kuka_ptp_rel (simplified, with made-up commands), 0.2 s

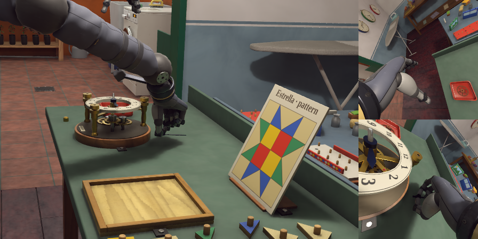R joints 74 70 -101 80 116 -33 -44, 550 -419 820, 0 -1 -100, 80 60 0, 2, tips 18 35 106, 18 60 107, 7 44 63, -10 41 57, -21 40 52. L joints 84 6 -61 77 43 -98 57, 631 -24 1109, 0 0 -100, -100 0 0, 96, tips 15 12 123, 21 -106 124, 4 -106 125, -13 -107 122, -28 -104 102. Torso joints 692. Base. Camera -137 -1465 1230, 55 79 -28, 83 -56 5

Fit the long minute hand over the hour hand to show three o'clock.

R: GRIP(0.2)
R: SET_ring({ring_x -0.8, ring_y 1.4, ring_z -1.2})
R: SET_little({little_x -0.7, little_y 1.7, little_z -1.7})
